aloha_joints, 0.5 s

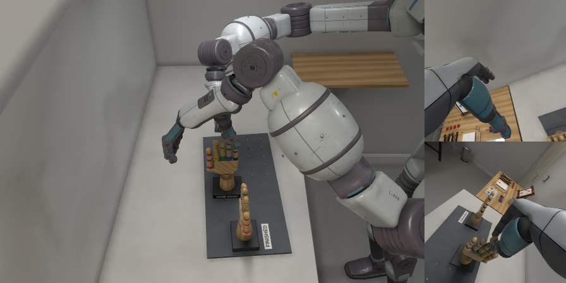R joints 78 42 -64 89 97 -70 -41, 717 -119 309, 1 1 -100, 16 99 1, 2, tips 21 42 153, 24 74 155, 9 55 79. L joints 86 33 -42 90 49 -101 35, 805 205 566, 0 0 -100, -100 0 0, 119, tips 22 14 152, 30 -130 154, 6 -130 154. Torso joints 555. Base. Camera 842 861 1215, -6 -72 -69, -99 14 -5
[1.509, 0.582, -0.740, 1.571, 0.851, -1.754, 0.605, 1.00, 0.022, 0.014, 0.152, 0.030, -0.130, 0.154, 0.006, -0.130, 0.154, 1.365, 0.733, -1.121, 1.561, 1.695, -1.229, -0.709, 0.02, 0.021, 0.042, 0.153, 0.024, 0.074, 0.155, 0.009, 0.055, 0.079, 0.555, 0.000, 0.000, 0.000]

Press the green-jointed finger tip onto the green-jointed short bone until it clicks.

[1.509, 0.582, -0.739, 1.568, 0.851, -1.752, 0.603, 1.00, 0.022, 0.014, 0.152, 0.030, -0.130, 0.154, 0.006, -0.130, 0.154, 1.351, 0.721, -1.126, 1.537, 1.681, -1.213, -0.730, 0.00, 0.023, 0.054, 0.149, 0.025, 0.062, 0.151, 0.009, 0.055, 0.079, 0.555, 0.000, 0.000, 0.000]
